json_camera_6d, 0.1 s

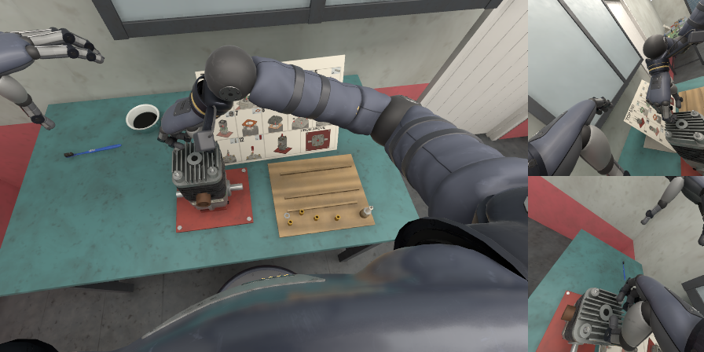R -152 -56 528, 0 45 89, -99 -13 7, 15, tips 17 26 107, 17 68 107, 6 44 74, -10 40 66, -21 39 59. L -317 -141 417, 30 14 95, -63 77 8, 96, tips 15 23 117, 21 -116 117, 4 -117 119, -12 -118 115, -28 -114 94. Base. Head -16 63. Camera 732, 0 -45 -89
{"right": {"position": [-0.152, -0.056, 0.528], "rotation": [-0.142, 0.883, -0.448, -0.990, -0.126, 0.065], "gripper": 0.015, "thumb": [0.017, 0.026, 0.107], "index": [0.017, 0.068, 0.107], "middle": [0.006, 0.044, 0.074], "ring": [-0.010, 0.040, 0.066], "little": [-0.021, 0.039, 0.059]}, "left": {"position": [-0.317, -0.141, 0.417], "rotation": [0.717, 0.621, -0.317, -0.631, 0.771, 0.082], "gripper": 0.096, "thumb": [0.015, 0.023, 0.117], "index": [0.021, -0.116, 0.117], "middle": [0.004, -0.117, 0.119], "ring": [-0.012, -0.118, 0.115], "little": [-0.028, -0.114, 0.094]}, "base": [0.000, 0.000, 0.000], "head": [-0.277, 1.102]}

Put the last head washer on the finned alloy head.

{"right": {"position": [-0.107, -0.083, 0.538], "rotation": [-0.159, 0.880, -0.447, -0.987, -0.141, 0.073], "gripper": 0.015, "thumb": [0.017, 0.025, 0.107], "index": [0.017, 0.068, 0.107], "middle": [0.006, 0.044, 0.074], "ring": [-0.010, 0.040, 0.065], "little": [-0.021, 0.039, 0.059]}, "left": {"position": [-0.316, -0.141, 0.417], "rotation": [0.718, 0.621, -0.316, -0.632, 0.771, 0.081], "gripper": 0.096, "thumb": [0.016, 0.023, 0.117], "index": [0.021, -0.116, 0.117], "middle": [0.004, -0.117, 0.119], "ring": [-0.012, -0.118, 0.115], "little": [-0.029, -0.115, 0.095]}, "base": [0.000, 0.000, 0.000], "head": [-0.278, 1.102]}
